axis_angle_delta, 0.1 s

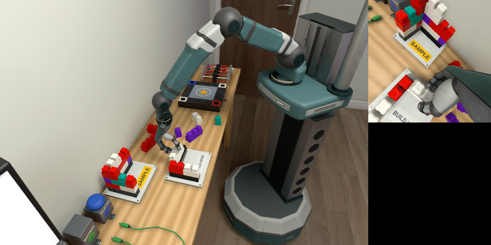R 599 26 102, -47 37 -80, 63 -49 -60, 36, tips 16 20 124, 21 70 125, 4 72 125. Base. Camera 764 744 845, -23 -74 -63, -94 34 -6

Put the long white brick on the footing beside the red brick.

position: -1.2 0.5 1.4; rotation: -0.24 0.84 0.49 0.5; gripper: 4.5; thumb: -0.1 -0.1 0.1; index: -0.1 0.8 0.0; middle: 0.0 0.7 0.0
base: 0.0 0.0 0.0
